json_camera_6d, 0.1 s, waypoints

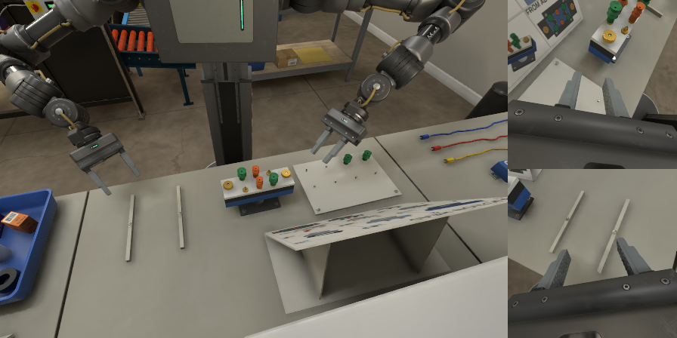R -351 34 644, 56 81 16, -69 56 -46, 72. L 187 -40 674, -59 78 23, -61 -61 51, 34. Camera 1429, 0 -64 -76
{"right": {"position": [-0.351, 0.034, 0.644], "rotation": [0.463, -0.147, -0.874, -0.688, 0.562, -0.459], "gripper": 0.072}, "left": {"position": [0.187, -0.040, 0.674], "rotation": [-0.534, -0.155, -0.831, -0.609, -0.612, 0.505], "gripper": 0.034}}

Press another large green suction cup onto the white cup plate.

{"right": {"position": [-0.351, 0.033, 0.644], "rotation": [0.464, -0.147, -0.874, -0.688, 0.561, -0.460], "gripper": 0.072}, "left": {"position": [0.271, -0.062, 0.724], "rotation": [-0.495, -0.110, -0.862, -0.688, -0.557, 0.466], "gripper": 0.034}}
